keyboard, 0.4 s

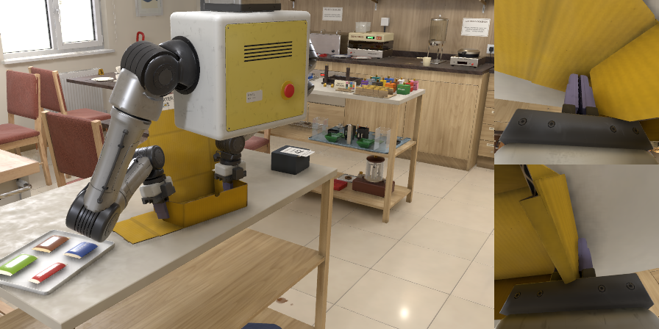R -53 636 1609, 0 100 0, 75 0 66, 9. L -246 633 1420, 24 97 -10, 47 -2 88, 2. Base. Camera 665, 0 32 95, 100 0 0

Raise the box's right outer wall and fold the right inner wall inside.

R> f2 x1 L> x2
